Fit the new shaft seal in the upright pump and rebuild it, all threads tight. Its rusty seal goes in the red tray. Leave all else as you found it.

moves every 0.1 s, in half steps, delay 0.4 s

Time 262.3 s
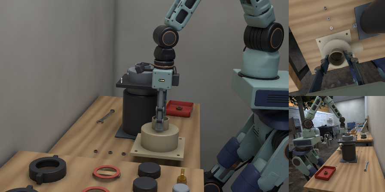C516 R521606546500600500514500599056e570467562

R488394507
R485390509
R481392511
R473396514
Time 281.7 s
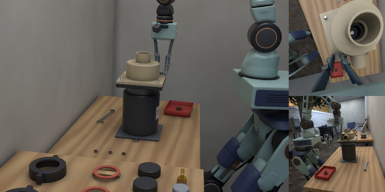C516 R524580620500600500400500505020e588454599

R500500500500476500500
hold
hold
R500500500500500500480
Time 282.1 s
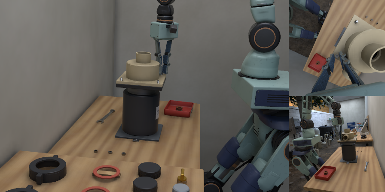C516 R524580620499600500423499436020e589454601

hold
hold
hold
hold
hold
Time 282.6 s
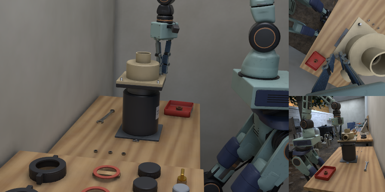C516 R524580620500600500426499433020e589454601

R500500500500508500500
R500500500500546500500
R500500500500586500500
R500500500500604500500
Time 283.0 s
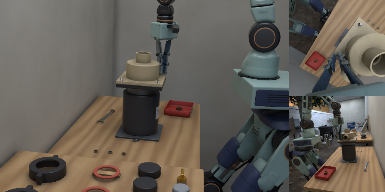C516 R524580620500600500426499433012e589454601

R500500500500606500500
R500500500500606500500
R500500500500606500500e495502487
R500500500499606498500
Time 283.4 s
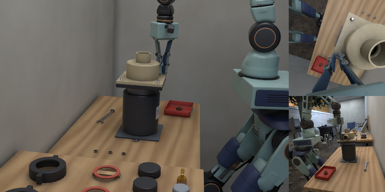C516 R524580620499600500408499461012e589454600

R502500499499608498500
R502500499500606500500
R502500499500608500500
R502500499499606498500
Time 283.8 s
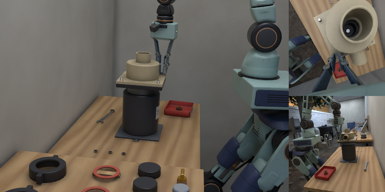C516 R523580620499600500408499538012e588454598

R502500499499606498500
R502500499500608500500
R502500499500608500500
R502500499499606498500
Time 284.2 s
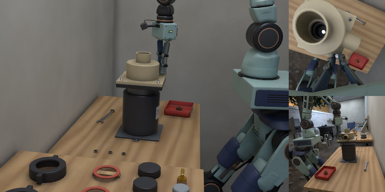C516 R523580620499600500465500594012e587454597

R502500499499606498500
R502500499500608500500
R501500497500608500500
R501500497500608500500
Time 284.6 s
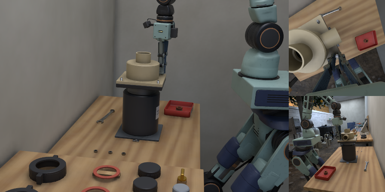C516 R523580620499600500543500590012e587454595

R501500497498608501500
R501500497498608501500e494502483
R501500497500608500500
R501500497499606498500
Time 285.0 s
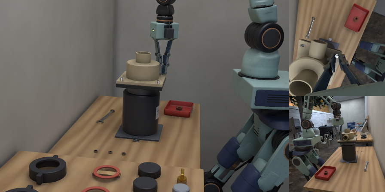C516 R523580620500600500595500533012e586454593

R501500497499606498500
R501500497500606500500
R499500498500598500510
R499500498500564500508
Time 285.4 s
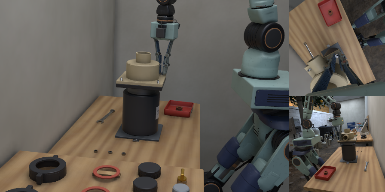C516 R524580620499600500588501453012e585455590

R499500498500522500500
hold
R501500502500492500500
R500500500500456500500
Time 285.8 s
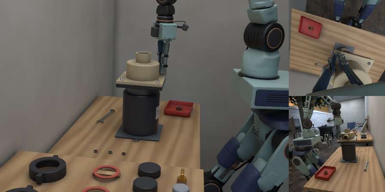C516 R524580620500600500530500405013e584455586

R500500500500416500500
R498500501500396500500
R498500501500392500500
R500500500500392500500
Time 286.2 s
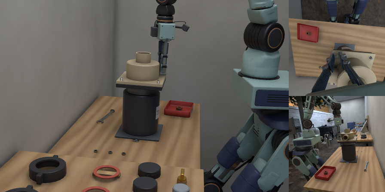C516 R524580620500600500523500403020e584455586

R500500500500394500500
R500500500498392501500
R500500500498392501500
R502500499500394500500
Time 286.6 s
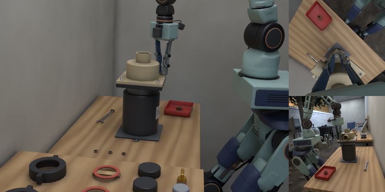C516 R524580620500600500581500441020e585455589

R502500499500392500500
R500500500500392500500
R500500500500392500500
R500500500500394500500
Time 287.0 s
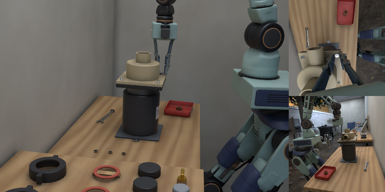C516 R524580620500600499599501517020e586454593

R500500500500394500500
R500500500500392500500
R500500500500392500500
R500500500498392501500
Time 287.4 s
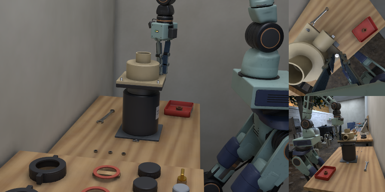C516 R524580620500600500555500583020e586454595

R500500500498392501500
R500500500500392500500
R500500500501392502500
R500500500501392502500
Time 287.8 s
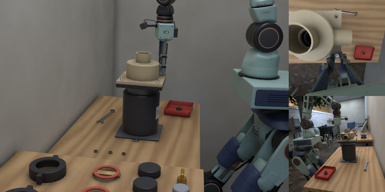C516 R524580620500600500479500598020e587454597

R500500500500392500500
R498500501500392500500
R498500501500394500500
R500500500500394500500
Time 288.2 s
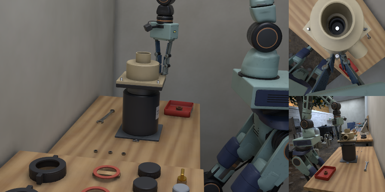C516 R524580620500600499415500553020e588454599

R502500499500402500500
R500500500500438500500
R500500500500478500500
hold
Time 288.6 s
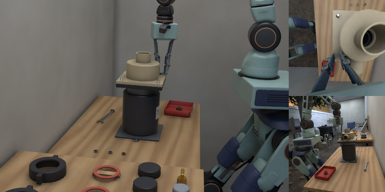C516 R524580620500600500403500475020e588454600

hold
R500500500500500500480
hold
hold
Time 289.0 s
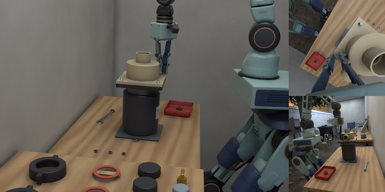C516 R524580620500600500426500433020e588454601

hold
R500500500500508500500
R500500500500544500500
R500500500500584500500
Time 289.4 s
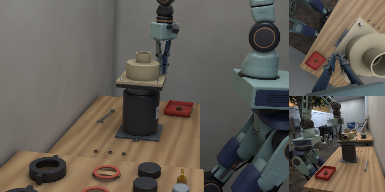C516 R524580620500600500426500433013e588454601

R500500500500600500500
R500500500500604500500e499500487
R500500500500606500500
R500500500500604500500
